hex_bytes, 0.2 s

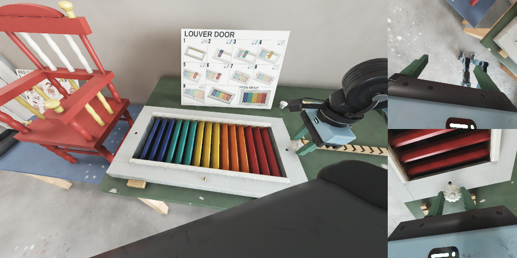R 322 338 215, -1 100 2, 13 -2 99, 39. L -396 230 30, 0 100 0, 96 0 28, 110. Base. Camera 1259, 0 77 63, 100 0 0

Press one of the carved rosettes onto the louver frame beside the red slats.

8087FC818800800800BA6800800800800800800000800800800
